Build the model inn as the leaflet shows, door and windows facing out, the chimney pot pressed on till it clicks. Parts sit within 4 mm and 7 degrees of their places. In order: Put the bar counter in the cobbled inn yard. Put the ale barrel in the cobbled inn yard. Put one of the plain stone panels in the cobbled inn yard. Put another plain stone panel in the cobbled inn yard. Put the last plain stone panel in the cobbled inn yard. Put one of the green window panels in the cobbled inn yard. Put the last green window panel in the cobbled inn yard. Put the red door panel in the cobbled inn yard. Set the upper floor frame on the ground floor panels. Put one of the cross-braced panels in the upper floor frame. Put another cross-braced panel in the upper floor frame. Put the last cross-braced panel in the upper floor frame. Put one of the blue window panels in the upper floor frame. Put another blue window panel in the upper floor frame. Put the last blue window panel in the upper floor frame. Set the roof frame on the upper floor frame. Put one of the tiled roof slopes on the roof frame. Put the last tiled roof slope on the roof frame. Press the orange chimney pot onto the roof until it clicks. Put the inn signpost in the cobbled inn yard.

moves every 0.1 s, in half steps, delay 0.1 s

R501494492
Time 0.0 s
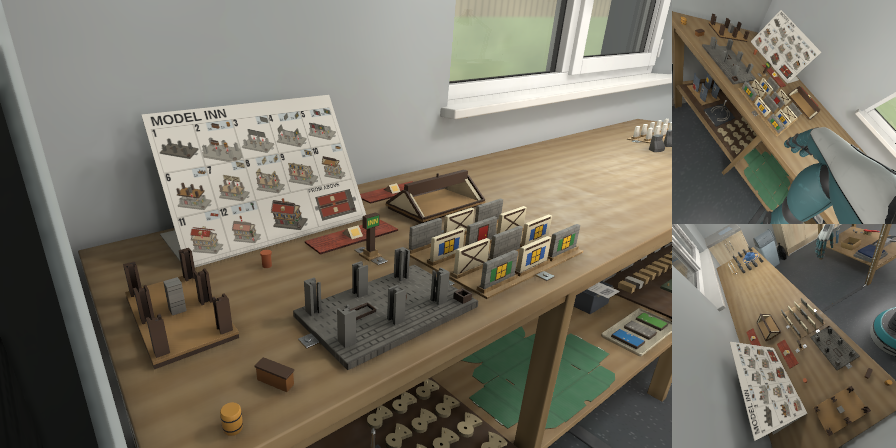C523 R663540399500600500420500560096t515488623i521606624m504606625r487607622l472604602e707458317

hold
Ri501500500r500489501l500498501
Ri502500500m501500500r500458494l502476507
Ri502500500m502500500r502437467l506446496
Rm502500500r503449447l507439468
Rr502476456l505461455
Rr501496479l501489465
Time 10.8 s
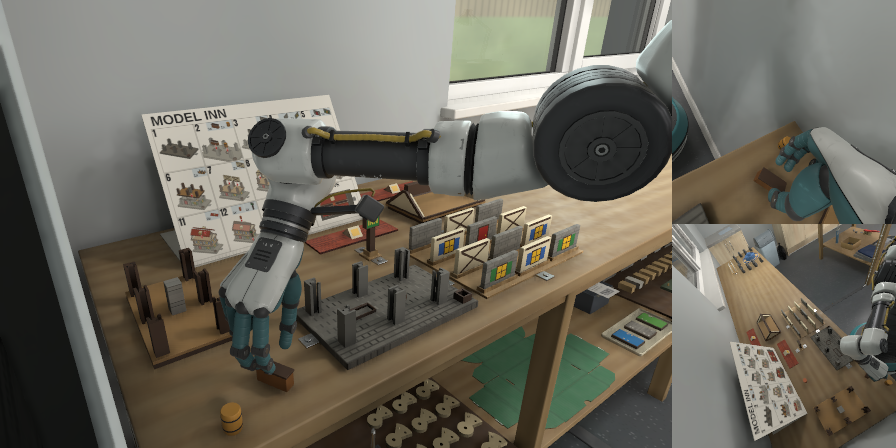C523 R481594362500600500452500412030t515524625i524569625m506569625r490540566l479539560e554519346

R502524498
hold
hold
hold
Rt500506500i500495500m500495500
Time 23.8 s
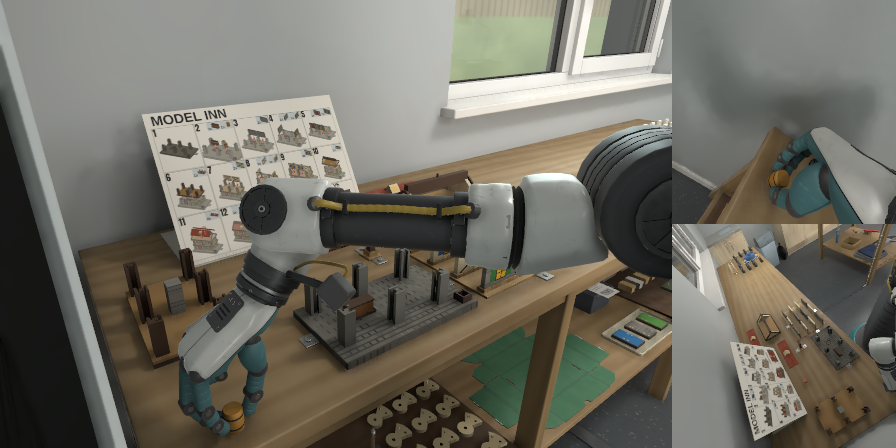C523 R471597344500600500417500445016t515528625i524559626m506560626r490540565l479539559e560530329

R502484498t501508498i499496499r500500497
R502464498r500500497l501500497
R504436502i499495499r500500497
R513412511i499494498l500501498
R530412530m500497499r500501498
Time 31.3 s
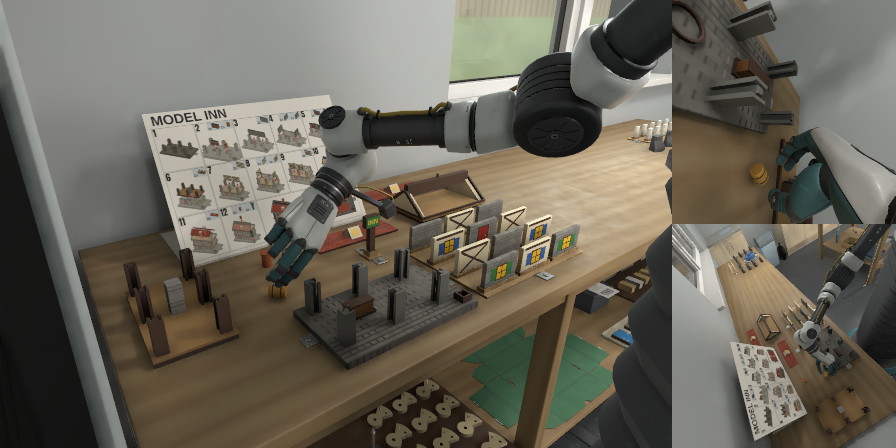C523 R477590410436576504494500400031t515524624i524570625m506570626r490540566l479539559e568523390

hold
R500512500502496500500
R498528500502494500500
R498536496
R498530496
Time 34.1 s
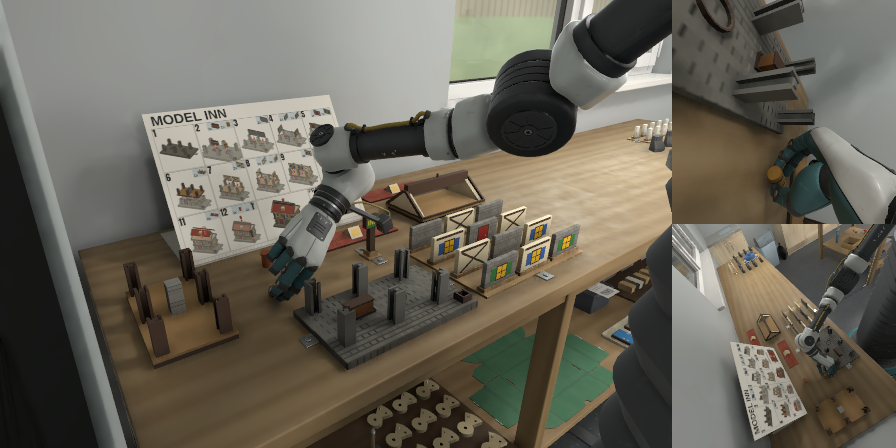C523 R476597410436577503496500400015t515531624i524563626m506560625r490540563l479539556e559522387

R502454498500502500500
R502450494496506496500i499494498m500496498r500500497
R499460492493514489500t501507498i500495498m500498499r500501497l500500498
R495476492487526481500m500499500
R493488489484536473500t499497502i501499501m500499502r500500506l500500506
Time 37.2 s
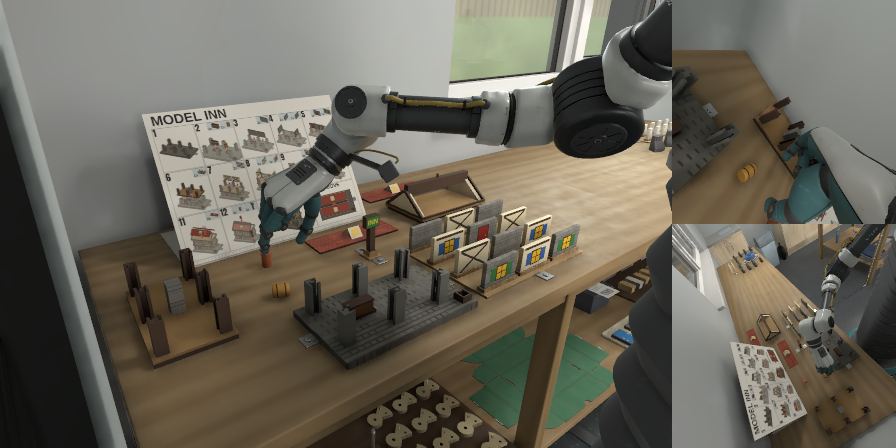C523 R481574417475594524418493443027t515518625i515577625m506544574r490540566l478539559e586523395

R520442525506544504500t500503499i500496499m500500499r500500499l501500499
R515454519504534502500t500501500i500496500m500500499r499500500l501500500
R509472513504522500500t500503500m500499500
R504486506t500503500m500500501l500500501
Rt500503500i500497500m500500501
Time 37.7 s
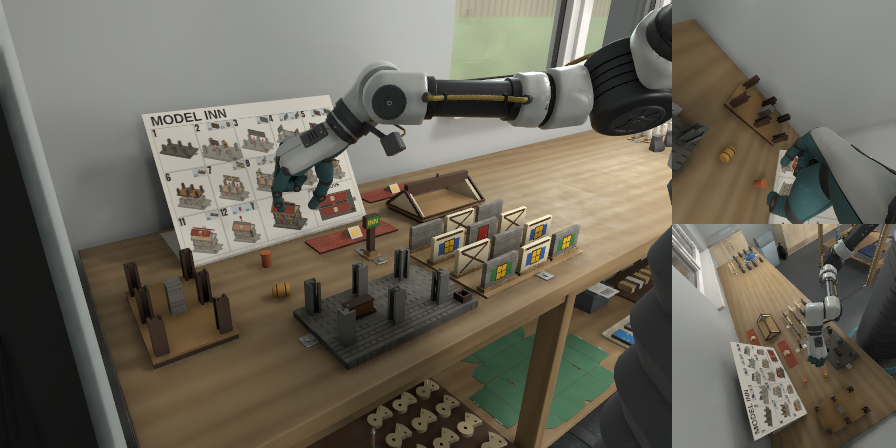C523 R484565422480592533407493465022t515521624i516571625m506543574r490540566l479539559e593519398

Ri500499500r501500500
Rt500503499i500496499m500500499r501500499
Rt499501500i499500500m500501500r501500500
hold
R500498498m500500501
R500500498
Rr499500500
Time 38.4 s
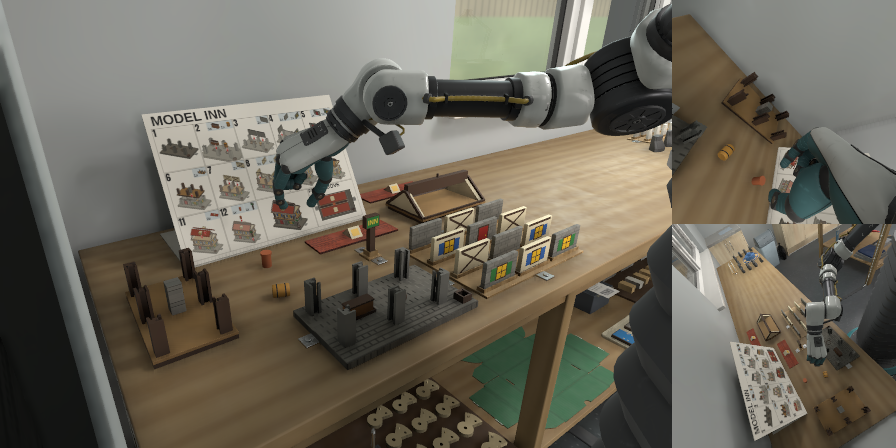C523 R484565423481592533406493465018t515524624i515570625m506544574r491540566l479539560e593519398

hold
hold
B500499503
B501498515
B503495531
B505493548
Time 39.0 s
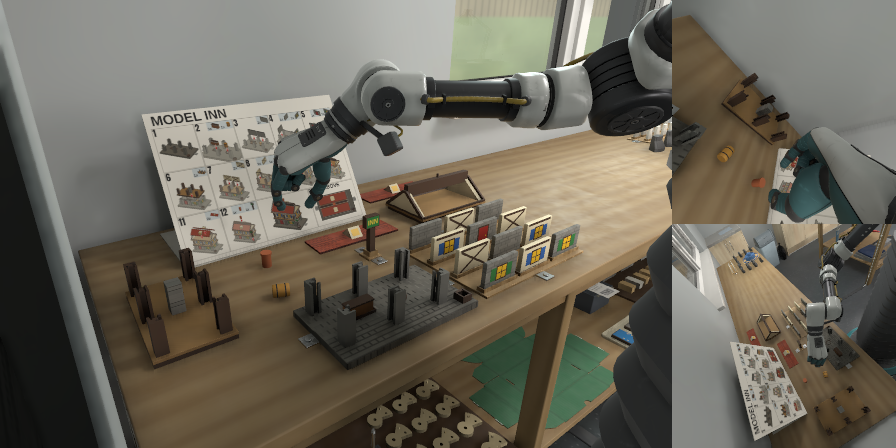C523 R481565420480592532408493463018t515524624i515570625m506543575r490540566l479539560e588519399

B506491559
B506490566
B506489568
R500496496 B506490564
B505491554
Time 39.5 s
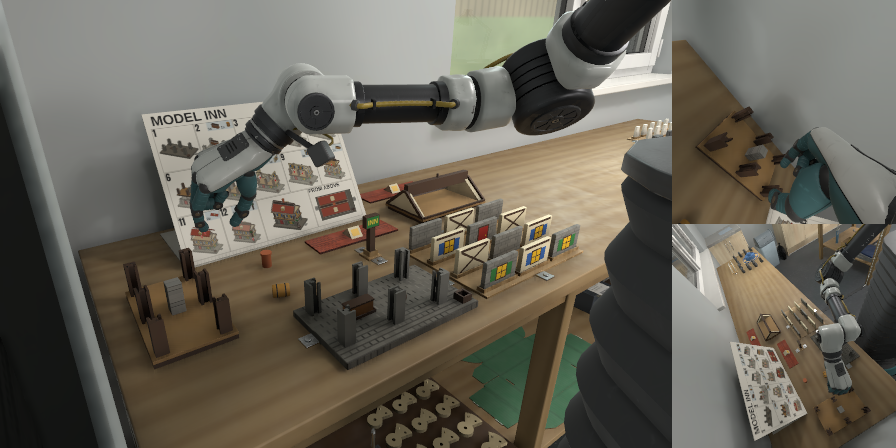C523 R449566396473593526419493441018t515524624i515570625m506543575r490540566l479539560e560519402

B504493542
B502496525
hold
hold
hold
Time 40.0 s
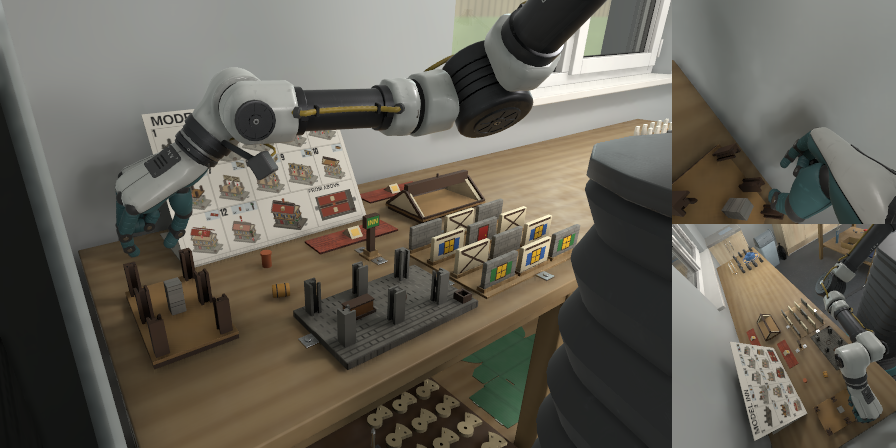C523 R439565386470592524425493435018t515524624i515570625m506543575r490540566l479539560e550519401

hold
hold
hold
hold
hold
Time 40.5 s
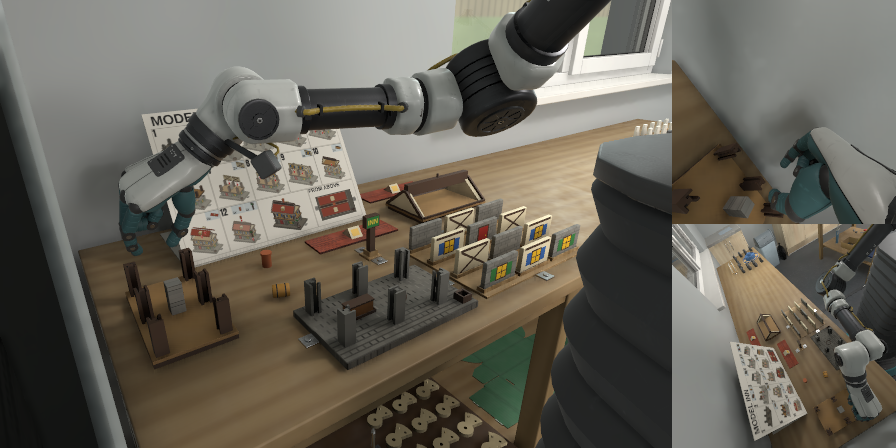C523 R440565386470592524425493435018t515524624i515570625m506543575r490540566l479539560e550519401

hold
R508498501502510500500
R514500505504522500500
R521506510506536500500
R527506514508546501500
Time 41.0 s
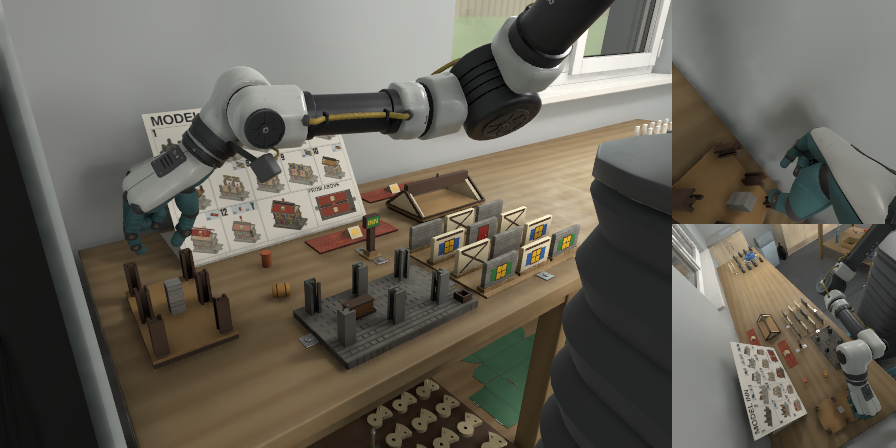C523 R442566388474592530417494445018t515524624i515570625m506543575r490540566l479539560e553522400

R531508516508552499500
R531508516510554499500
R531510516510554499500
R529510516510554499500
R529510520510554499500
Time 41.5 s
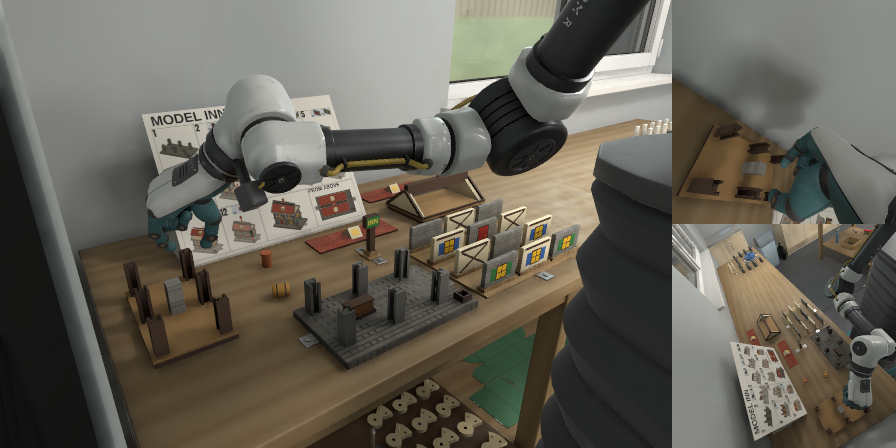C523 R450569393492589544401497487018t515524624i515570625m506543575r490540566l479539560e556531389

R529508520510554497500
R529510520510554497500
R529510518508556497500
R529510520508556495500
R529508520508554495500
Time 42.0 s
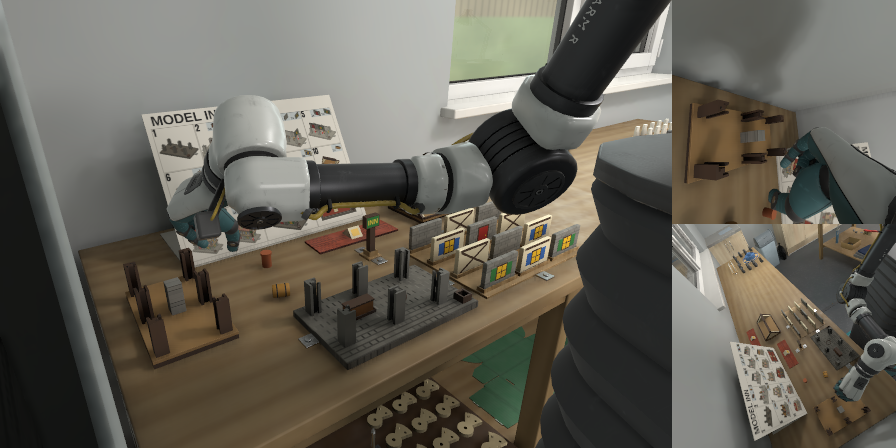C523 R459572399519586548407499537018t515524624i515570625m506543575r490540566l479539560e553538376

R531508520509554493500
R531510522507554492500
R529508522507554492500
R528508524507554492500
R529508522507554492500
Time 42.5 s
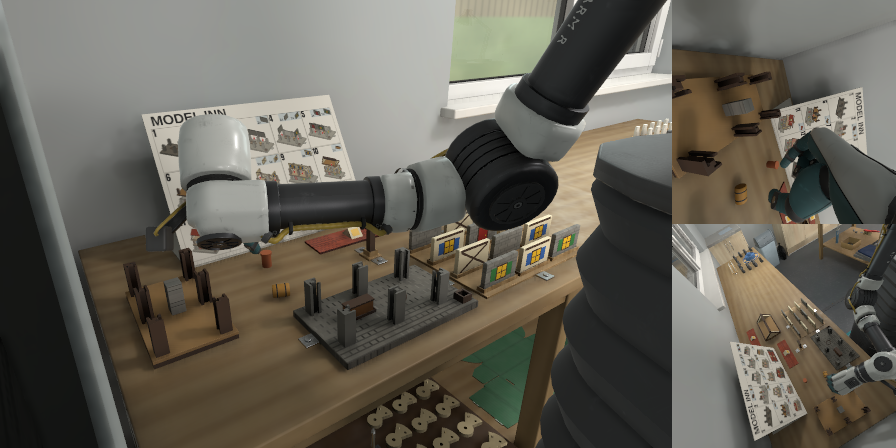C523 R466574404542582539431501572018t515524624i515570625m506543575r490540566l479539560e543538370

R530510524505554492500
R530512524505554492500
R530518524505552492500
R527538520505544492500
R521558516504534494500
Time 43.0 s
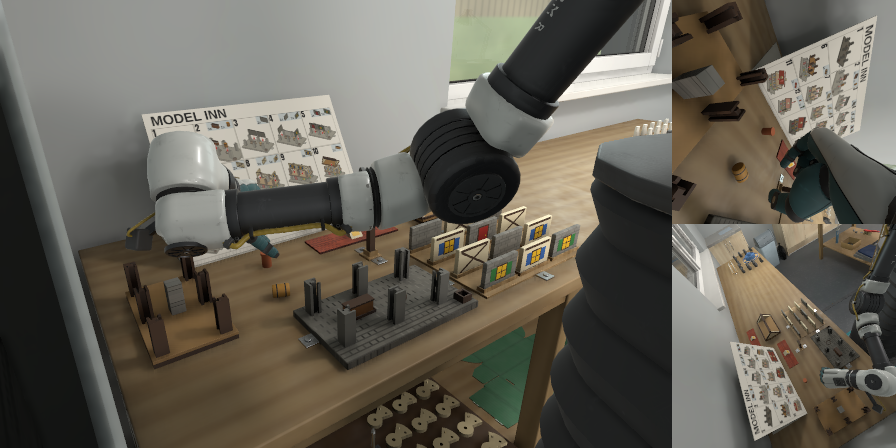C523 R475581410561577518471501596018t515524624i515570625m506543575r490540566l479539560e533534368

R514564507502520498500
R506552500502508500500
R504528498
R502508498
hold
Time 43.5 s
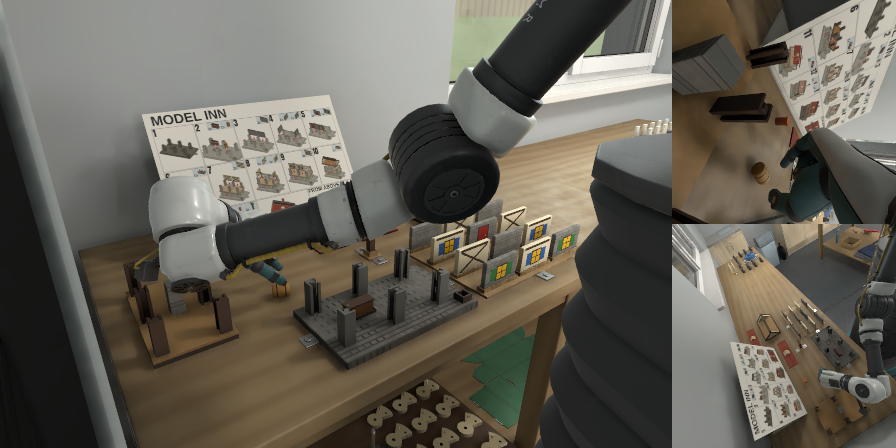C523 R476591410563576515477500597018t515524624i515570625m506543575r490540566l479539560e528533364

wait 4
R502496500
hold
hold
hold
R504512498500504500500
R504526498500506500500
R504536498500506500500
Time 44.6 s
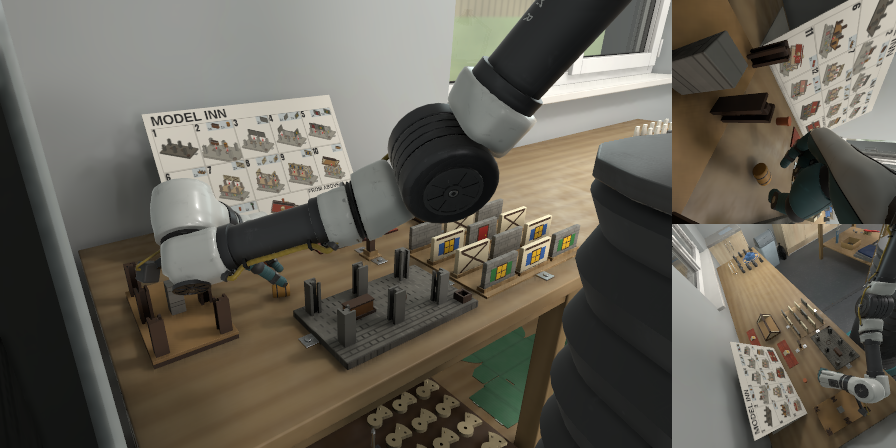C523 R476593411563576514479500598018t515524624i515570625m506543575r490540566l479539560e527532363

R502530498
R502518498
hold
hold
R502496498
hold
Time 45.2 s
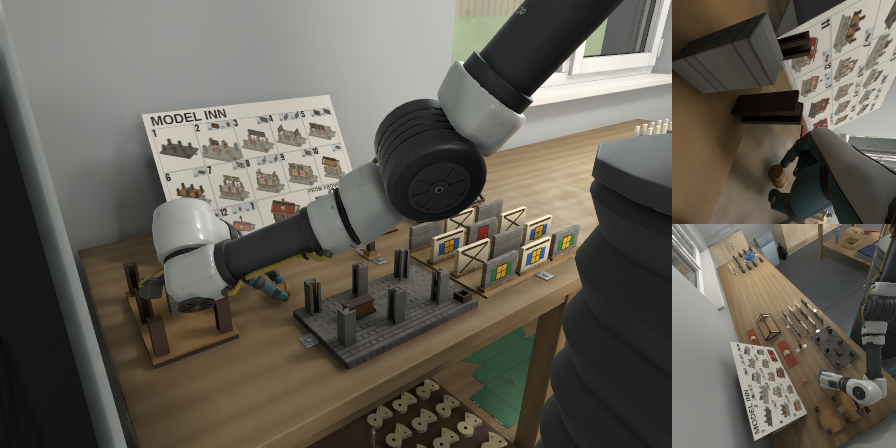C523 R476598411563576513480500598018t515524624i515570625m506543575r490540566l479539560e524531361

Rt500505500i500495500
hold
Ri500494500
Rt500504500i500494500
Rt500504500i500494500
Rt500501500i500498500
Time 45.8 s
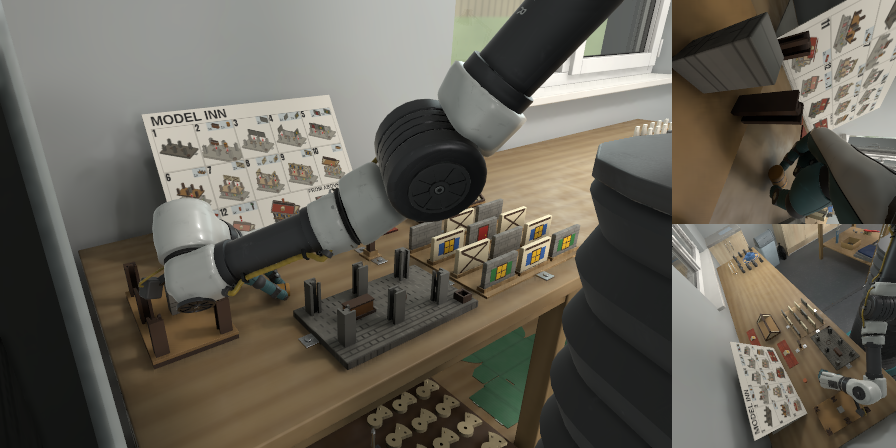C523 R476598411563576513480500598009t515529625i515563626m506543575r490540566l479539560e524531361

Rt501503499i501495498m500500499r500500499l500500499
Rt501508498i501491497m500500497r500500497l500500497
R502486498t501509497i501490497l501500497
R502464498t501510497m500500497r500500497
R502436498500500504500m500500497r500500497l501501497
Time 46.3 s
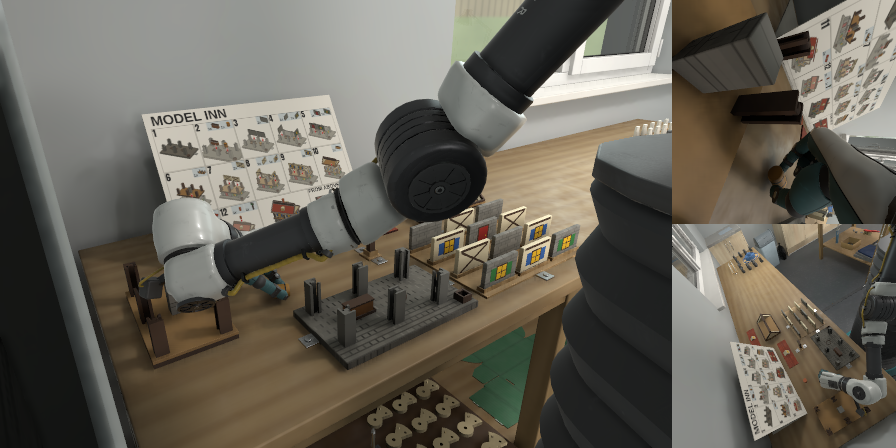C523 R476597411563576513480500598008t515530624i515562625m506544572r490540564l479539557e525532362

R500410494498498506500m500500497
R497406482495498516500m500500497r500500497
R492424465492496530500m500500497r500501497l500500498
R491452451489496541500
R488474443489494549500m500500497r500501497l500501498
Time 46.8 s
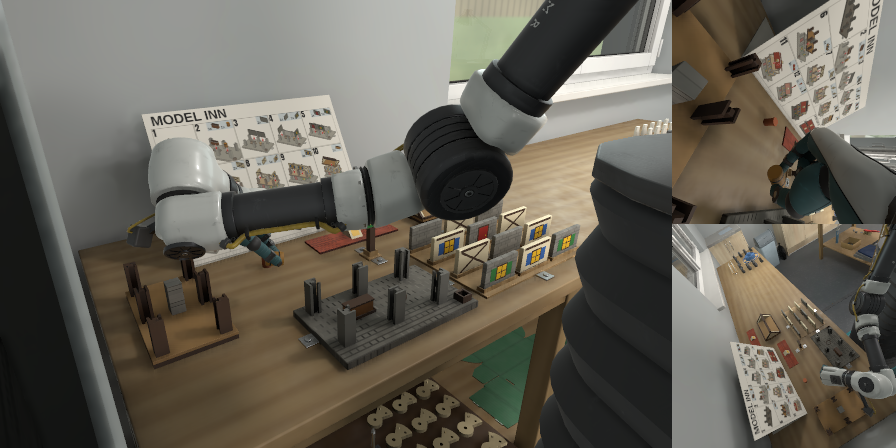C523 R474578405547588510477501597008t515530624i515562625m506544567r490540559l479540553e538535371

R486488441486494551500
R484496439484492553500m500500497r500501498l500501498
R484496439484494553500
R486496441484494553500
R486496441484494553500m500501498r500502499
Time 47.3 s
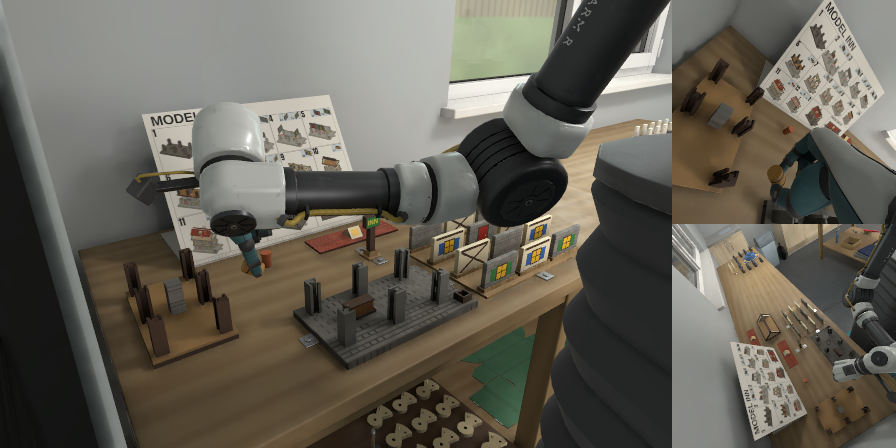C523 R469578390504600500471501596008t515530624i515562625m507544564r490541556l478541551e554539373

R486498441482492553500
R486500441482492553500
R486500443482494553500
R484502441480494553500
R484502441480494553500
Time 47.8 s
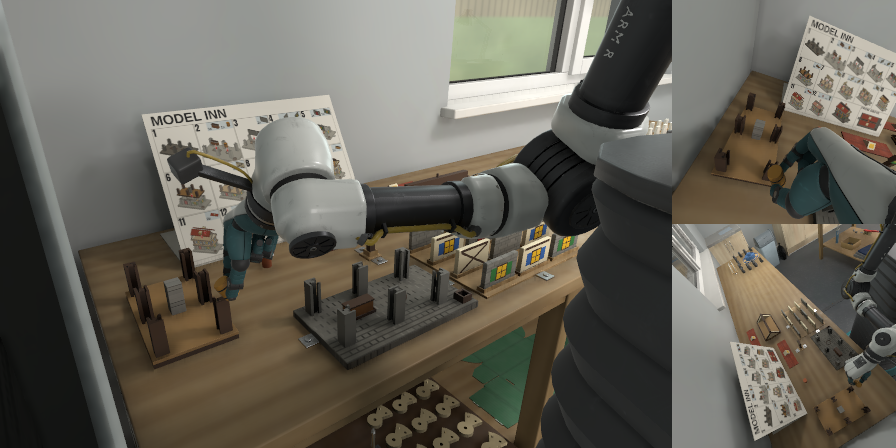C523 R464578377465593486466501594008t515530624i515562625m507545562r490543556l478541551e571542371

R484506443480492551500
R484516445483492549500
R485538453485494543500
R488568465488496531500
R494580477493496520500
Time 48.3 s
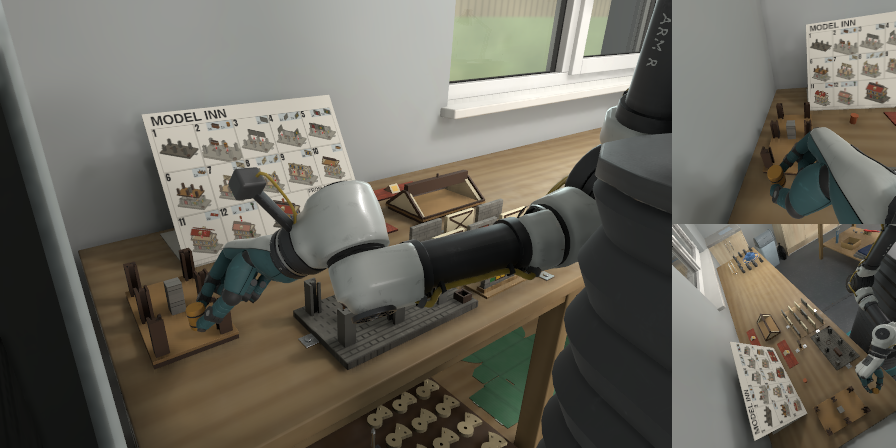C523 R459582364434569471461501592008t515530624i515562625m507545562r490543556l478541551e580543363

R497570490
R500546496
R500522500
hold
hold
